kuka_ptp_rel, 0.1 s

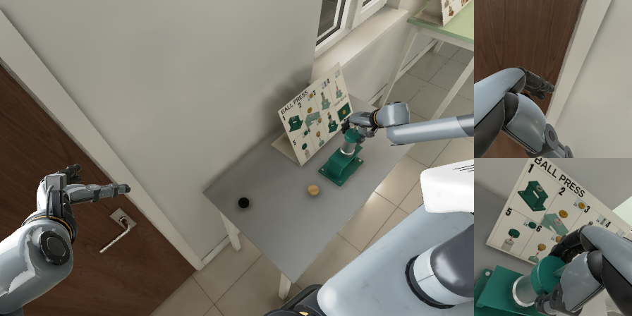R joints -2 98 -39 114 34 -22 66, 482 -452 228, -1 0 -100, 100 -6 -1, 53, tips 17 12 124, 27 82 125, 6 81 126, -13 40 66. L joints 71 135 -61 115 -50 42 -127, 494 345 682, 41 -62 -66, -81 -59 5, 96, tips 17 13 122, 29 -106 123, 6 -107 125, -18 -107 121. Torso joints 873. Camera 109 230 1102, 52 -24 -82, -55 -83 -10

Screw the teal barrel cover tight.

R: PTP_REL {A1 -0.27, A2 -1.22, A3 1.14, A4 0.70, A5 -0.82, A6 -4.77, A7 4.35}
R: GRIP(37.2)
R: SET_thumb({thumb_x -0.1, thumb_y -6.2, thumb_z 0.0})
R: SET_index({index_x 0.8, index_y 7.6, index_z -1.0})
R: SET_middle({middle_x 0.0, middle_y 4.3, middle_z -0.7})
